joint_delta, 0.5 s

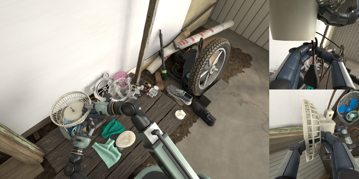R joints 0 115 43 37 -64 141, 639 -33 613, 70 55 -46, -35 -30 -89, 0, tips 0 6 138, 12 19 149, -12 17 149. L joints -2 81 36 111 -56 -7, 639 -43 510, 57 -80 21, -82 -53 21, 0, tips 0 5 143, 12 -1 145, -12 1 144. Torso joints 19. Camera 250 83 1340, 36 -43 -82, -68 -72 8

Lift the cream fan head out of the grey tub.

R501500498504504497500t500521484i500465482m500469484 L496502503499505501500t500470479i500525485m500522485
